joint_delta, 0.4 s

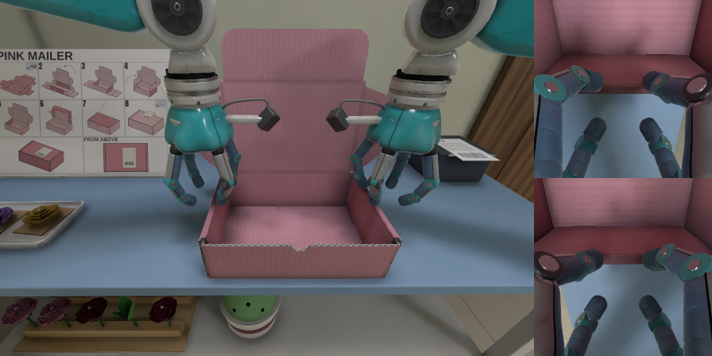R joints 59 43 -59 102 71 -95 111, 444 -177 94, 0 0 -100, 70 -71 0, 45, tips 0 -29 123, 29 0 123, 0 29 123, -29 0 123. L joints 82 34 -84 95 -96 77 -58, 442 85 97, 1 1 -100, -71 -71 -1, 46, tips 0 29 123, 30 0 123, 0 -30 123, -30 0 123. Torso joints 453. Base. Head 0 32. Camera 166 0 288, 85 0 -53, 0 -100 0

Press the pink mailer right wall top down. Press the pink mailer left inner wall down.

R485500493488486515485501t500500500i500500500m500501499r500500500 L483499490490487487491499t500500500i500500500m500500500r500500500 B500500500
